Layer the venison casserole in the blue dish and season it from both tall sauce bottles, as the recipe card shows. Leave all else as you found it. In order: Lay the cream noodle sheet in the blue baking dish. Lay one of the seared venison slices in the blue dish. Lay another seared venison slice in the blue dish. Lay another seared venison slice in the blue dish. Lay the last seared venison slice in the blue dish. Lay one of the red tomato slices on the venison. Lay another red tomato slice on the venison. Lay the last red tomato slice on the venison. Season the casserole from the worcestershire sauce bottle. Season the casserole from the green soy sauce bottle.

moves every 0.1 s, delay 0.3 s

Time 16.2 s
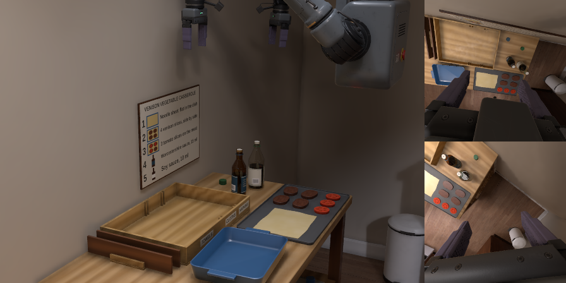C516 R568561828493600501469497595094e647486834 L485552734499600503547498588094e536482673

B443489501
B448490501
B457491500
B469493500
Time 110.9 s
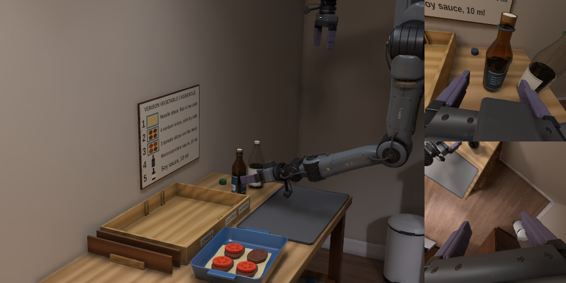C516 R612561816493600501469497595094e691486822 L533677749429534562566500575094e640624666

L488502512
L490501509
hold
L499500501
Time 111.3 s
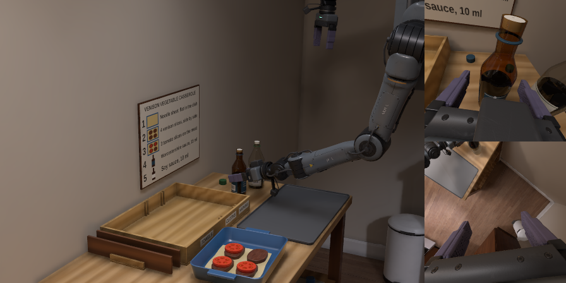C516 R611561816493600501469497595094e691486822 L523679758429534562566500575094e625621672

hold
L500500500500500500460
L500500500500500500460
L500500500500500500460
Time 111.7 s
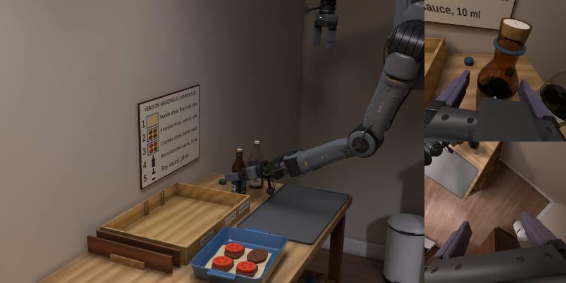C516 R612561816493600501469497595094e691486822 L521679761429534562566500575094e622619675

hold
L500500500500500500460
L500500500500500500460
L500500500500500500460
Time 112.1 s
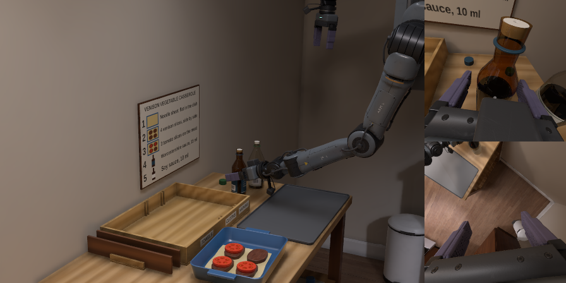C516 R612561816493600501469497595094e691486822 L521679761429534562566500575081e622619675

L500500500500500500490
L500500500500500500490
L500500500500500500490
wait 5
L501494500
L503488498499500500500
L510481491
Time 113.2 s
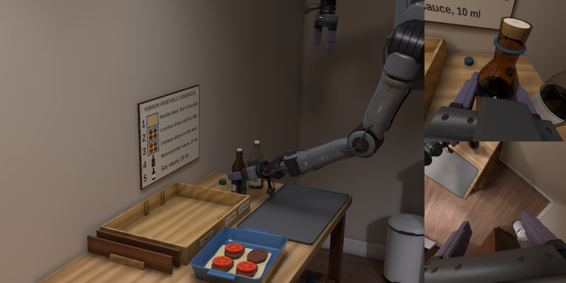C516 R612561816493600501469497595094e691486822 L521679761429534562566500575061e622619675

L521477482500500500500
L530475474
L532474471
L531475468502500500500
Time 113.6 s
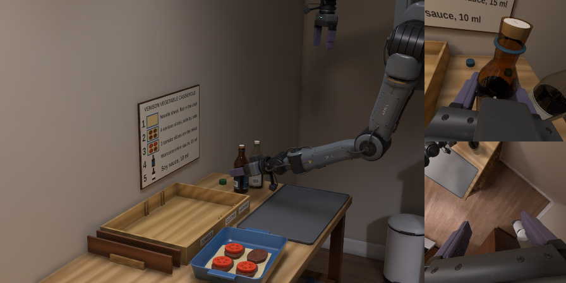C516 R611560816493600501469497595094e691486822 L524673758429535562566500575061e627621672

L528477465503499499500
L519482459505497498500
L508487453507496496500
L498493450510495494500
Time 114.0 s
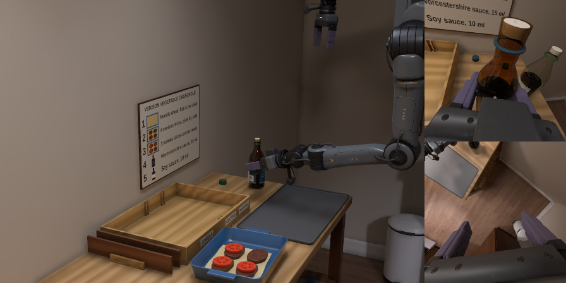C516 R612561816493600501469497595094e691486822 L538663744430535562566499575061e646624660

L492497449511494493500
L489499449511493493500e506499482
L489499448511493492500e504498483
L490499448511494492500e501498481
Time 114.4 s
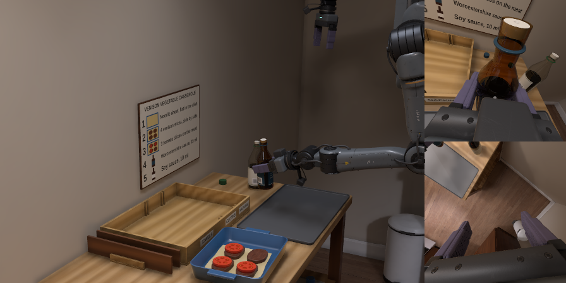C516 R612561816493600501469497595094e691486822 L541658724428534561560484579061e657624648

L489499448511494493500
L490500448511493492500
L490500449511493492500
L490500449511493492500
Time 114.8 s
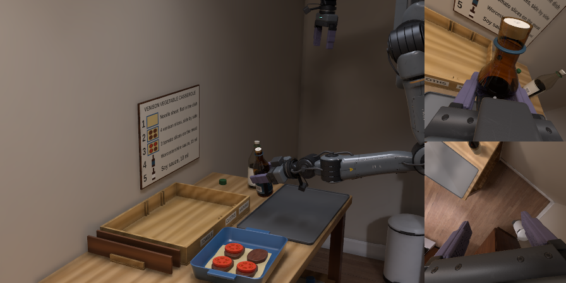C516 R612561816493600501469497595094e691486822 L536658698426532559548462579061e659623637

L490503448511493492500
L490505449512493491500
L490506450513493491500
L491506454512493492500
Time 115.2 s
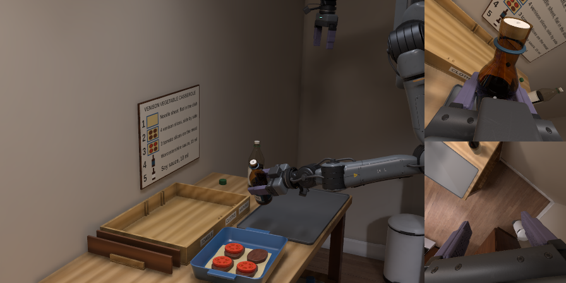C516 R612561816493600501469497595094e691486822 L532659678425532557535446576061e658622631

L492507461510494493500
L494506472508495494500
L496503483505497496500
L499501492
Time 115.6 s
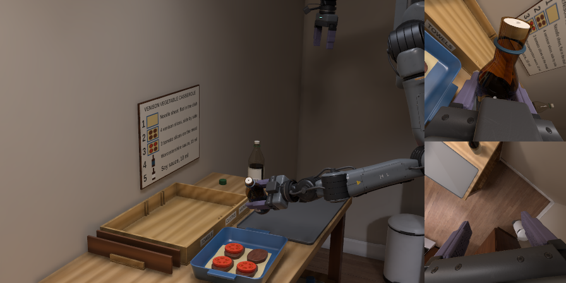C516 R612561816493600501469497595094e691486822 L528662657423532555519429568061e655621624

hold
hold
hold
L499502500505499498500
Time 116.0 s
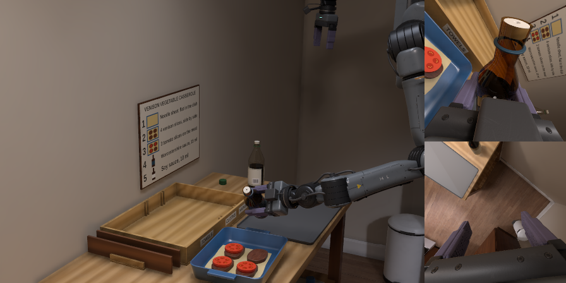C516 R612561816493600501469497595094e691486822 L527663651423532554513424564061e652620621

L499505501510499496500
L500506501514500495500
L500508500516500494500
L500508501516500493500
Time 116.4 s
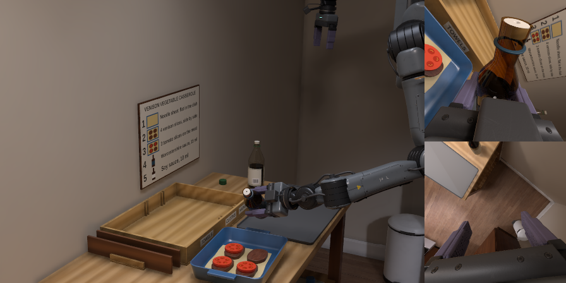C516 R612561816493600501469497595094e691486822 L527664651423531555511421560061e652620621

L500507502517500492500
L500506501517500492500
L500505500517500493500
L500503500517500493500
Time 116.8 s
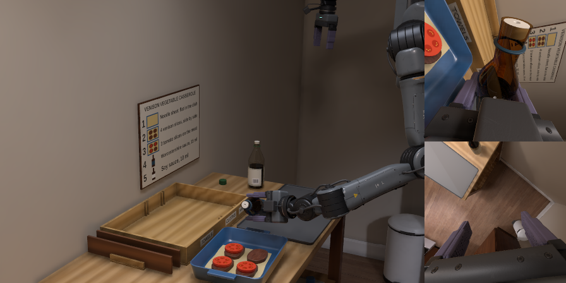C516 R612561816493600501469497595094e691486822 L527668651426525562503408540061e647621621

L500502501516500493500
L500502501516500493500
L500501501516500493500
L499500500514500494500
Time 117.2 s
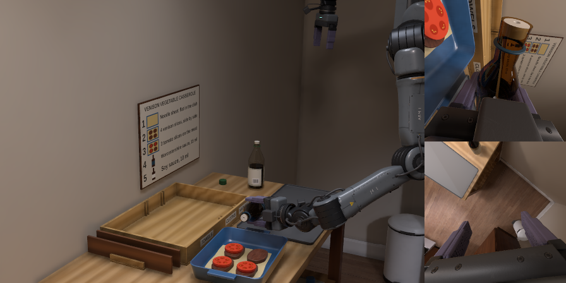C516 R612561816493600501469497595094e691486822 L527670652428516567492401515061e641621621

L499499500512500495500
L500500500509500496500
L500499500505500498500
L500499500503500499500
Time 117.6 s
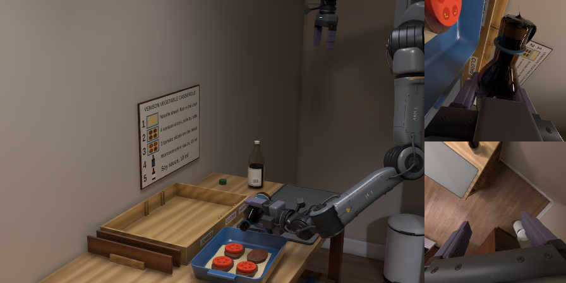C516 R612561816493600501469497595094e691486822 L527671652429508570482402493061e635621621

hold
hold
hold
hold
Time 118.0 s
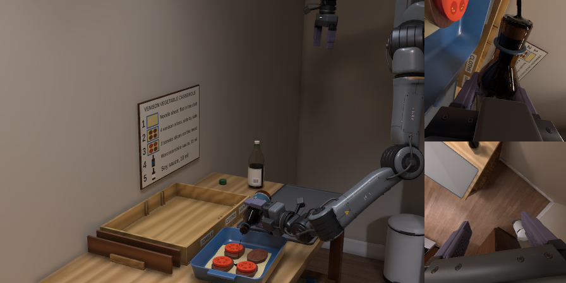C516 R612561816493600501469497595094e691486822 L527671652429505570478404485061e633621621

hold
hold
hold
hold
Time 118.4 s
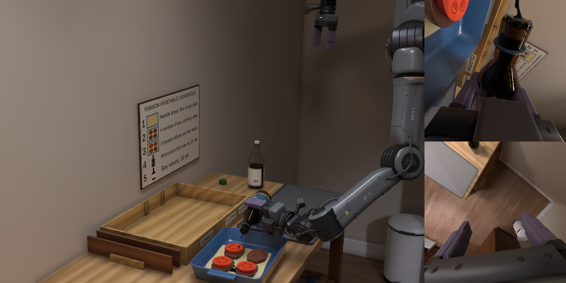C516 R612561816493600501469497595094e691486822 L527671652429505571478403485061e633621621

hold
hold
hold
hold
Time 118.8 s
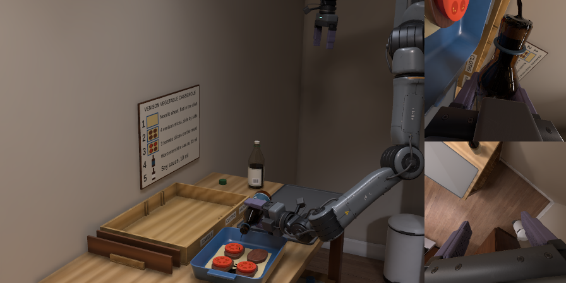C516 R612561816493600501469497595094e691486822 L527671652429505571478403485061e633621621

hold
hold
hold
hold
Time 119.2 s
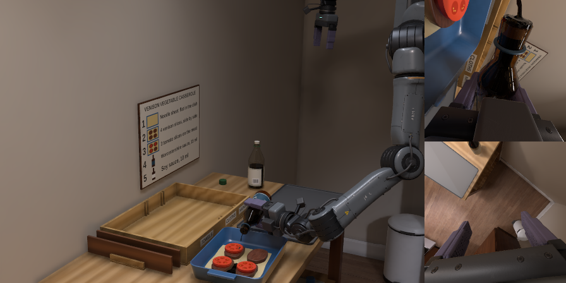C516 R612561816493600501469497595094e691486822 L527671652429505571478403485061e633621621

hold
hold
hold
hold
